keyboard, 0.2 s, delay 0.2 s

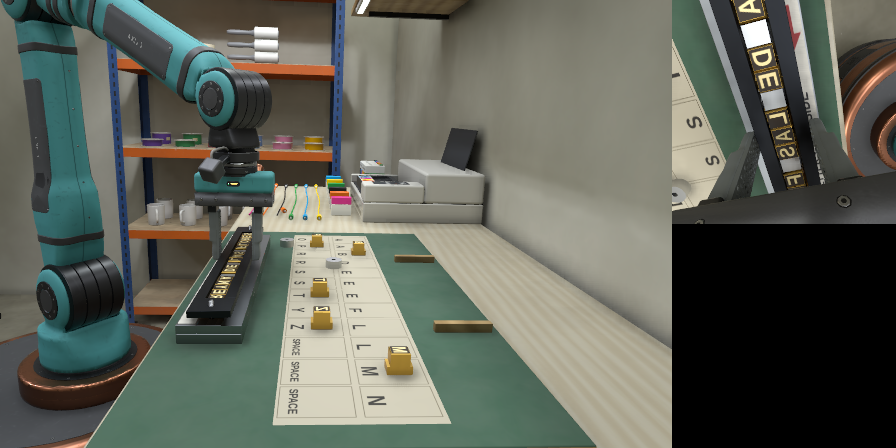R -145 210 719, 0 100 0, -100 0 -5, 48. Camera 263, 1 22 98, 100 -3 0

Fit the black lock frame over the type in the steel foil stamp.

> x10
